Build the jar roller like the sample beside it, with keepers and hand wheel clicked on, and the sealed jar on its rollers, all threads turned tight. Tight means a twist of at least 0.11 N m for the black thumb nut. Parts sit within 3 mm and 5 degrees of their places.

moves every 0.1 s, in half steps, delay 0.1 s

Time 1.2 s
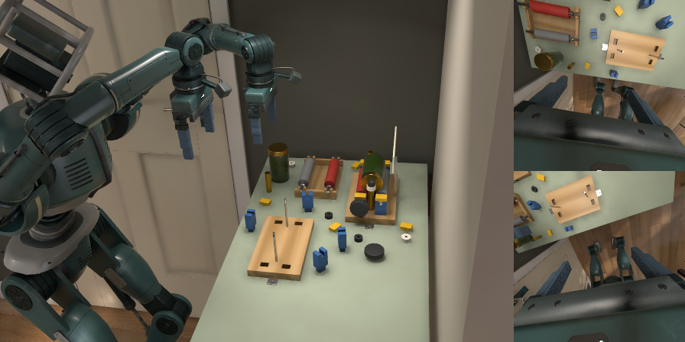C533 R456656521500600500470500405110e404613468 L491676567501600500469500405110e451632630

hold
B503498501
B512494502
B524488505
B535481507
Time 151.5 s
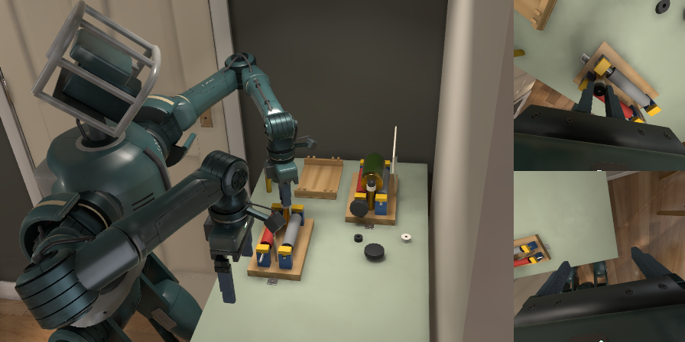C533 R477679438500600500477500403110e425629384 L501718548501600500515500401021e477655619

L500500500499600502500e499500502
L500500500500600500500
L500500500500602500500
L500500500499602502500e499500502
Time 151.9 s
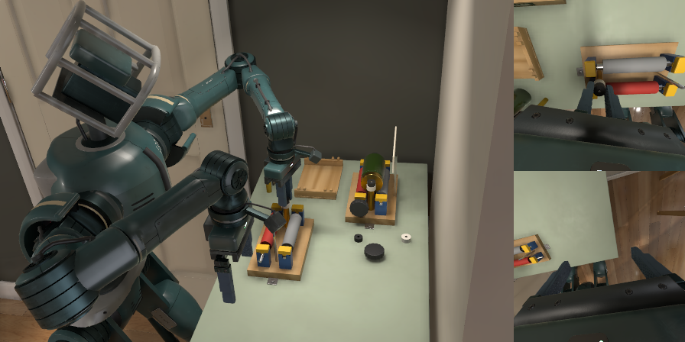C533 R477678438500600500477500403110e425629384 L501718548501600500443501418021e477655619

L500500500500600500500
L502500501500600500500
L502500501499602502500
L502500501500602500500e499498502
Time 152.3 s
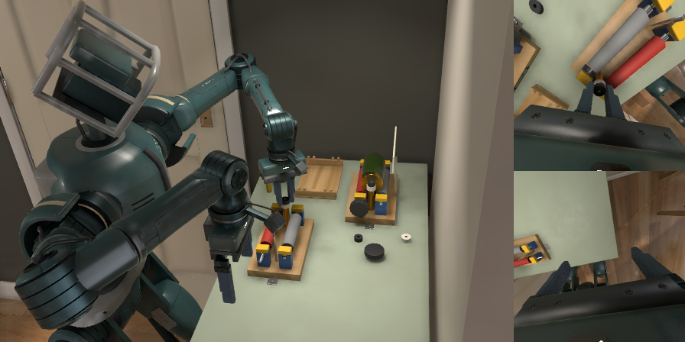C533 R477678438500600500477500403110e426629384 L500718548501600500402501479021e477655619

L502500501501602498500
L502500501500598500500
L500500500500564500500
hold
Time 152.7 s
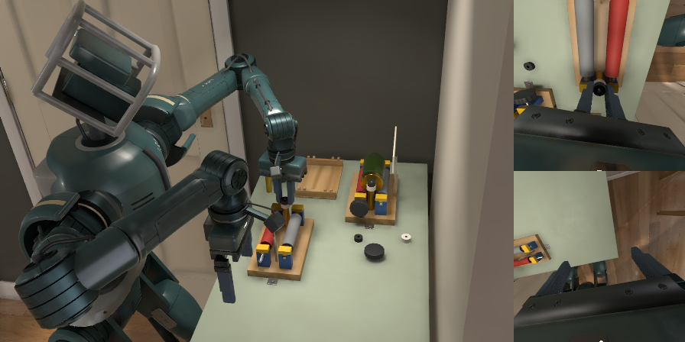C533 R477679438500600500477500403110e426629384 L501718548500600500416500554021e477656619

hold
hold
L500500500500530500500
L500500500500556500500e499496502
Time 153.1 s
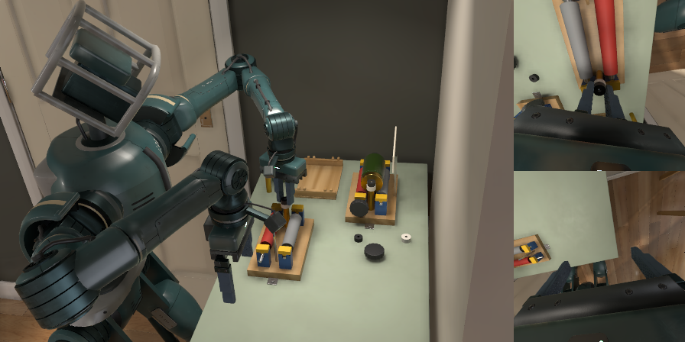C533 R477679438500600500477500403110e426629384 L501718548501600500420500560020e477656619

L500500500500542500500
L500500500500518500504
hold
hold
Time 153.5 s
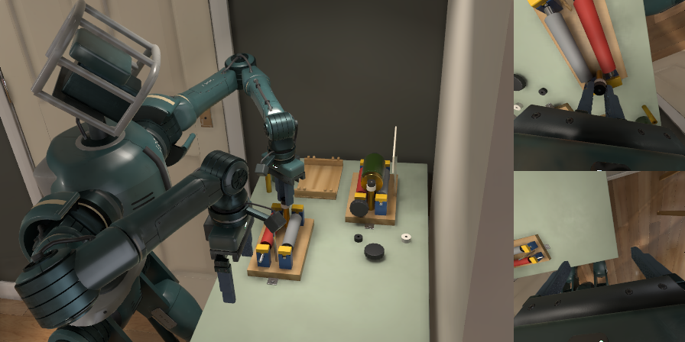C533 R477679438500600500477500403110e426629384 L501718548501600500436500577020e477655619

hold
hold
L498500499500532500500
L498500499500558500500
L500500500500544500500
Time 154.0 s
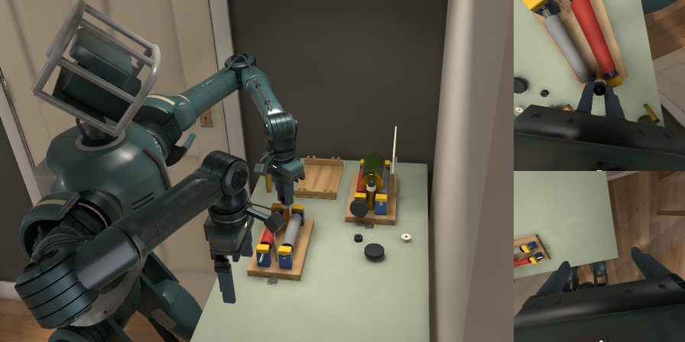C533 R477679438500600500477500403110e426629384 L501718548501600500443501582021e477656619

L500500500500516500490
L500500500500504500500
hold
hold
hold
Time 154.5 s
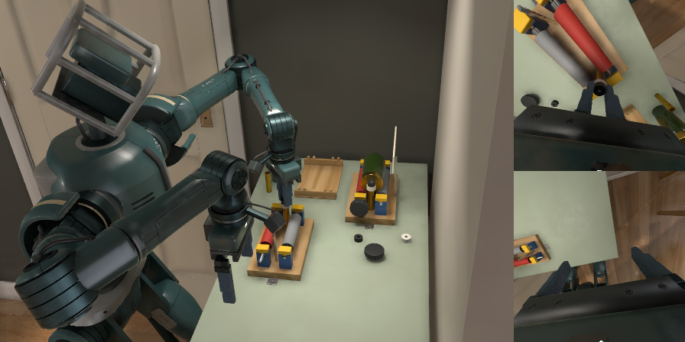C533 R477679438500600500477500403110e426629384 L500718548501600500460500591021e477656619

L500500500500502500510
L500500500500502500509
hold
hold
L502492501
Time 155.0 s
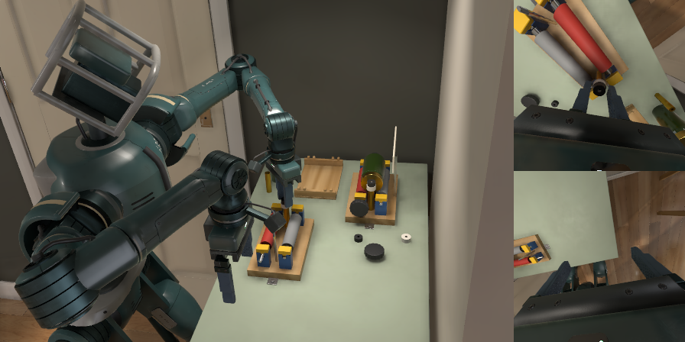C533 R477679438500600500477500403110e426629384 L500718548501600500460500592030e477656619

L501478503
L496464516500496500500
L489456542500492500500
L484468568500488500503
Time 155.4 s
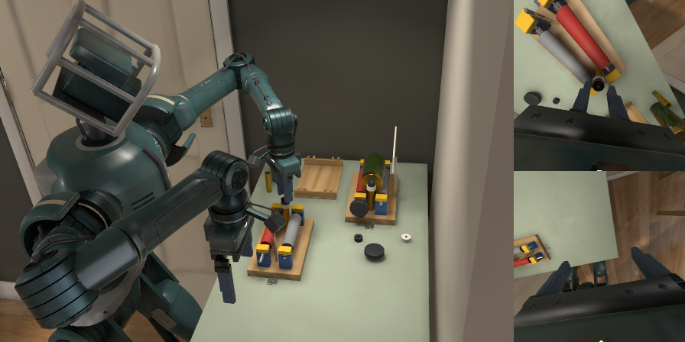C533 R477679438500600500477500403110e426629384 L500713549501600500459500591030e475655620

L479496586499484502500
L477516592499482502500
L478526595502482501500
L478526595502482501500
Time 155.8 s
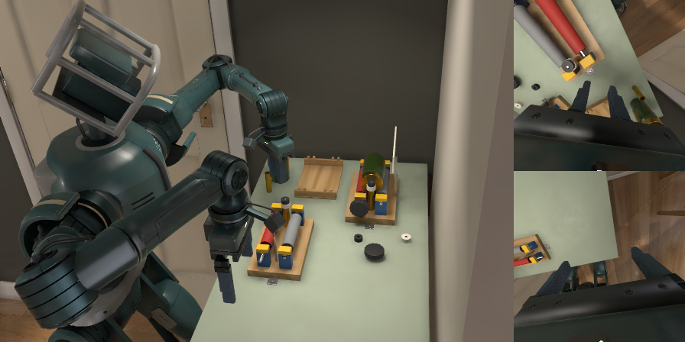C533 R477679438500600500477500403110e426629384 L496711567501600499449501586033e457660632

L477526594502482501500e399542523
L477528592500482500500e400544517
L481532585500484500500e411536509
L484532568502488501500
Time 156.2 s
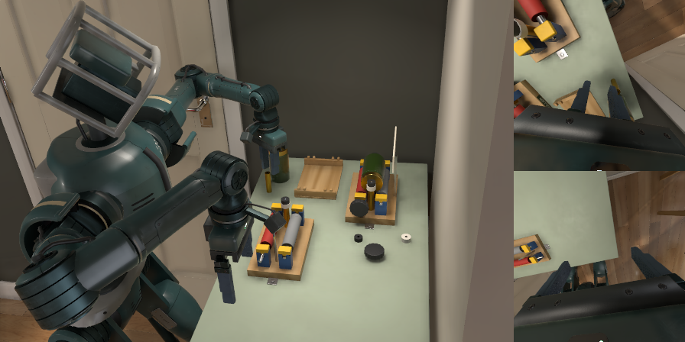C533 R477679438500600500477500403110e425629384 L491717587500600499438501579033e435669637

L489528542502492501500
L496518520
L499508506
hold
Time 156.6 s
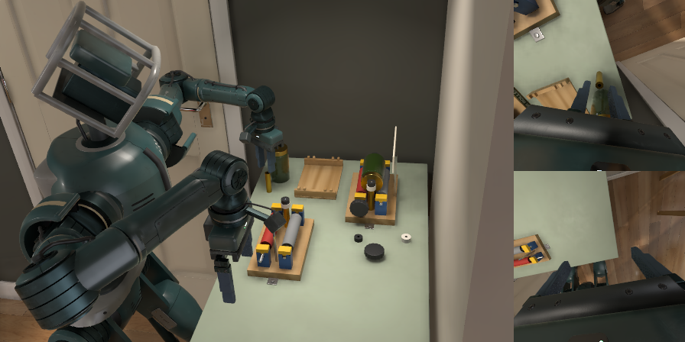C533 R477678438500600500477500403110e425629384 L489723598500600500433500574033e425672638

hold
hold
hold
L503510499
L503520499
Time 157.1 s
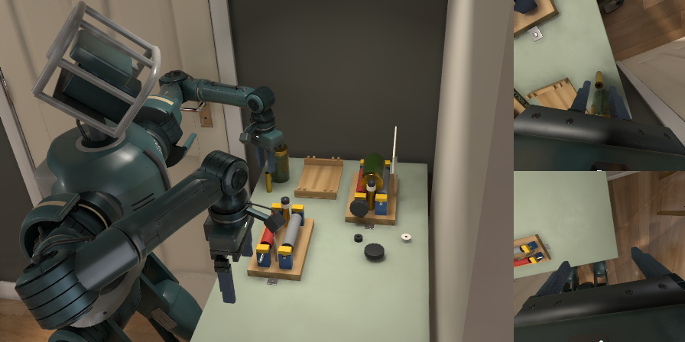C533 R477679438500600500477500403110e425629384 L489723598500600500433500574033e425672638

L502524501
L502522501
L500516500
L500510500
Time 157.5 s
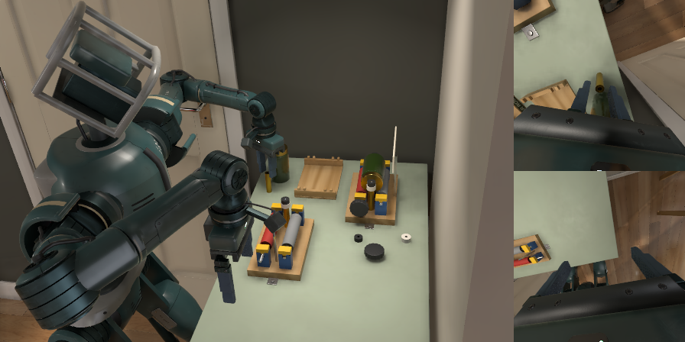C533 R477679438500600500477500403110e426629384 L489728598500600500433500574033e425671638

hold
L500502500
L500500500500500500467
hold
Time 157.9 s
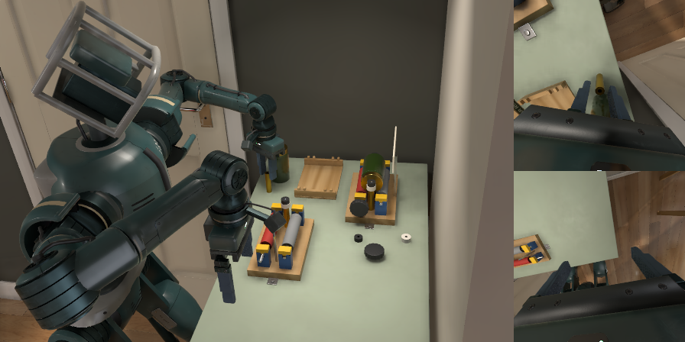C533 R477679438500600500477500403110e426629384 L489729598500600500433500574033e425671638

hold
hold
hold
hold
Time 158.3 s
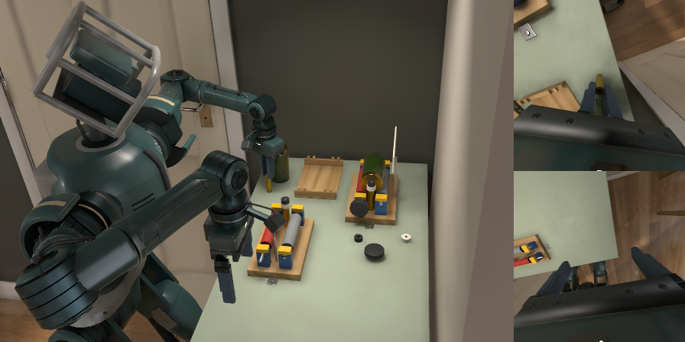C533 R477679438500600500477500403110e425629384 L489729598500600500433500574015e425671638

L501498498
L501484498
L500466496
L501440482500498500500
L503422465e532502499
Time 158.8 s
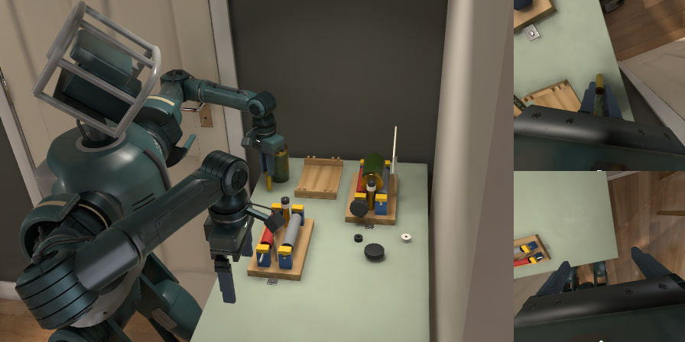C533 R477679438500600500477500403110e426629384 L489725597500600500433500574015e426671638

L502422442
L503434422500498500500
L504452409
L503466402500498500500
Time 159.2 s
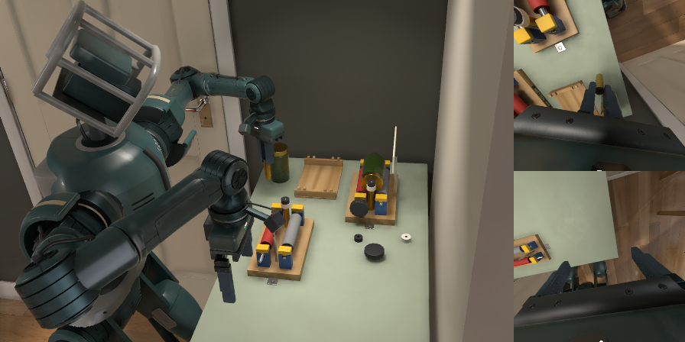C533 R477679438500600500477500403110e426629384 L490708583501600500432500573015e442666636

L505476398500496500500
L506480396
L506480396
L506478396497496501500e596448436
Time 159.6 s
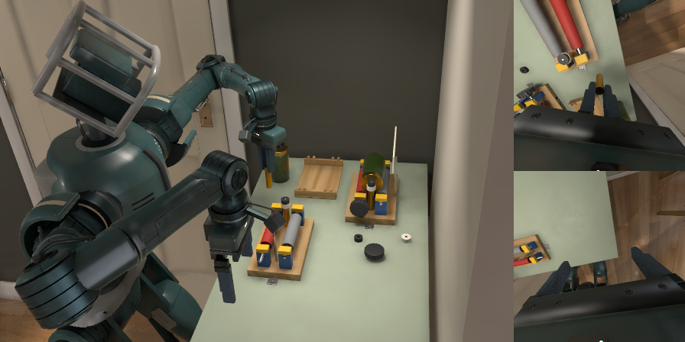C533 R477679438500600500477500403110e426629384 L491703561500600501431500572015e465656627

L506478396e590448426
L506478396500496500500e585448414
L504480395e576452409
L506480396498498499500
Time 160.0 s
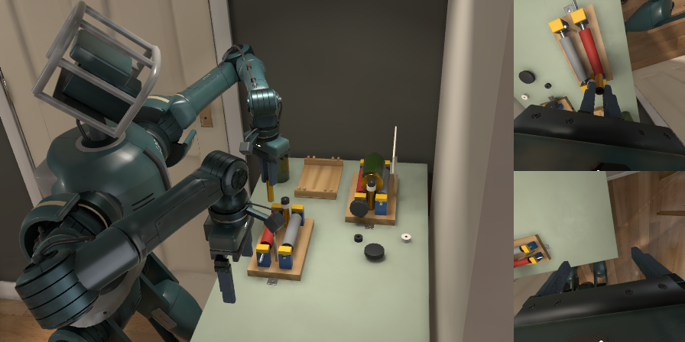C533 R477679438500600500477500403110e426629384 L492699541500600501429499570015e479647615

L505486398498496499500
L506494405
L504508434
L503518465
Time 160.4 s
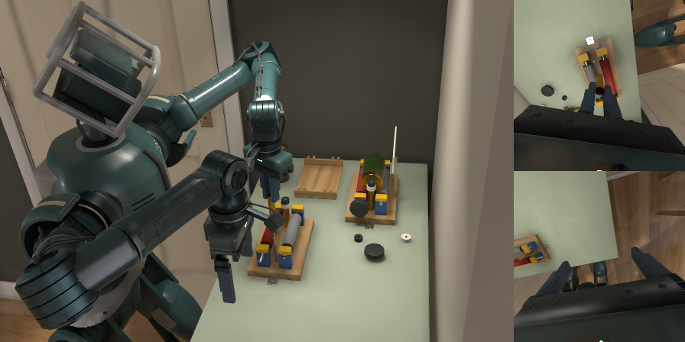C533 R477679438500600500477500403110e426629384 L493696517500600501427500569015e494640591

L502514488
hold
hold
hold
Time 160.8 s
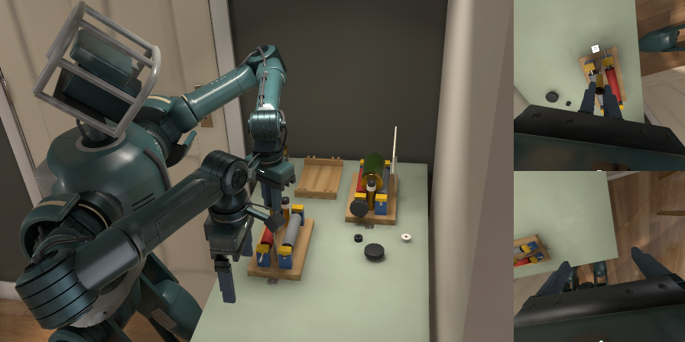C533 R477679438500600500477500403110e426629384 L493698514500600500427500569015e495641589

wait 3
L497504501
L495508502498500499500
L496508503
L499508502
